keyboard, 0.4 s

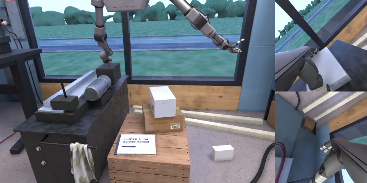R 832 245 1517, 97 -23 7, 17 85 51, 96, tips 15 -11 124, 26 104 125, 5 104 126, -16 105 122, -39 101 104. L -314 530 1930, -2 100 -2, -37 -3 -93, 96, tips 15 5 124, 28 -124 112, 5 -124 115, -18 -124 110, -41 -108 99. Base. Camera 1143, -2 37 93, 100 4 0

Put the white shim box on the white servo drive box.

R> x1 L> f3 thumb -2 34 3 index -5 -14 -5 middle -1 -10 -2 ring 9 -7 -3
